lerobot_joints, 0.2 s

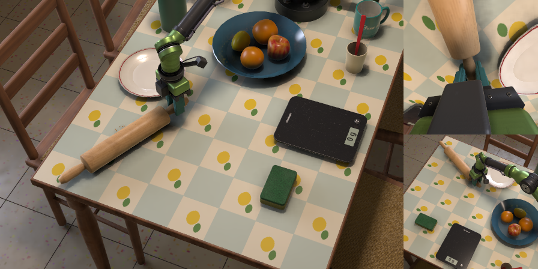R joints 17 60 -4 54 -16 76 -13, 552 -183 777, 3 2 -100, -50 -87 -4, 24. Camera 1575 419 2180, -54 -28 -79, -40 91 -5
{"j1.pos": 17.3, "j2.pos": 60.0, "j3.pos": -3.6, "j4.pos": 54.3, "j5.pos": -15.7, "j6.pos": 76.0, "j7.pos": -12.9, "grip.pos": 25}

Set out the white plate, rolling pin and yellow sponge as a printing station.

{"j1.pos": 17.3, "j2.pos": 60.0, "j3.pos": -3.6, "j4.pos": 54.3, "j5.pos": -15.8, "j6.pos": 76.0, "j7.pos": -12.9, "grip.pos": 41}
